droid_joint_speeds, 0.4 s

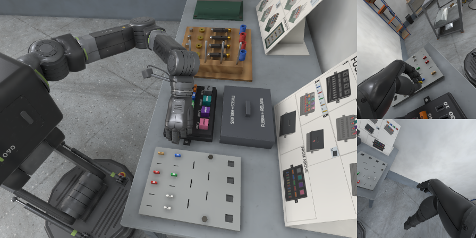R joints 144 51 -84 117 -80 98 -113, 396 -184 322, 0 0 -100, 100 0 0, 96, tips 15 -12 123, 21 106 124, 4 106 125, -13 107 122, -28 104 102. L joints 77 65 -59 107 108 -68 -37, 466 223 70, 3 -7 -100, -27 96 -7, 1, tips 15 -40 124, 24 -56 125, 7 -55 125, -10 -41 58, -21 -41 53. Torso joints 188. Base. Camera 663 -86 655, -30 51 -81, 90 43 -6

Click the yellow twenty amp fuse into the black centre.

[0.00, 0.00, 0.00, 0.00, 0.00, 0.00, 0.00, 0.00, 0.000, 0.000, 0.000, 0.000, 0.000, 0.000, 0.000, 0.000, 0.000, 0.000, 0.000, 0.000, 0.000, 0.000, 0.000, -0.26, 0.61, 0.17, -0.06, 0.46, -0.11, -0.66, 1.00, 0.000, 0.000, 0.000, 0.000, 0.000, 0.000, 0.000, 0.000, 0.000, 0.000, -0.002, -0.003, -0.001, -0.002, -0.004, 0.000, 0.000, 0.000, 0.000]
